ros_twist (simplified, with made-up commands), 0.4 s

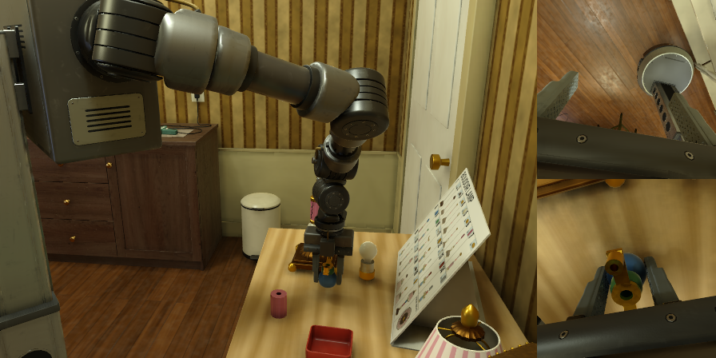R 507 -202 804, -1 0 -100, 66 -75 0, 43. L 333 477 1273, 0 0 -100, 0 -100 0, 110. Base. Camera -174 -912 1364, 56 77 -31, 81 -59 -1

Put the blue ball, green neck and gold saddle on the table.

right_twist: {linear: {x: -0.001, y: 0.001, z: -0.044}, angular: {x: 0.00, y: 0.00, z: 0.00}}
right_gripper: {position: 0.039}
left_twist: {linear: {x: 0.000, y: 0.000, z: 0.000}, angular: {x: 0.00, y: 0.00, z: 0.00}}
left_gripper: {position: 0.110}
cmd_vel: {linear: {x: 0.000, y: 0.000}, angular: {z: 0.000}}
